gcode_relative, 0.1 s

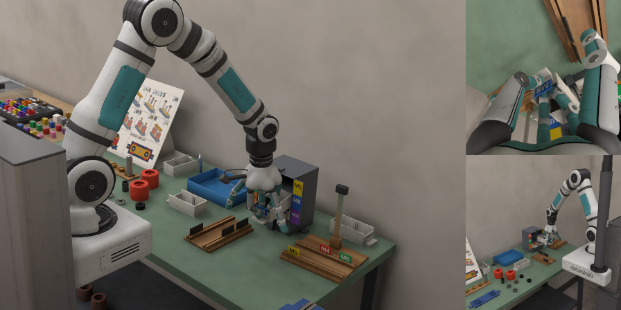R 541 -103 108, 11 0 -99, 99 6 11, 4, tips 0 -11 145, 89 -29 145, 6 8 148, -5 8 148, -95 -31 143. Base. Camera -561 -976 852, 69 62 -38, 68 -73 4

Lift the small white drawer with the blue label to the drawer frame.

G91 G1 X0.0 Y0.0 Z0.0 A0.0 B0.0 C0.0 S12.2
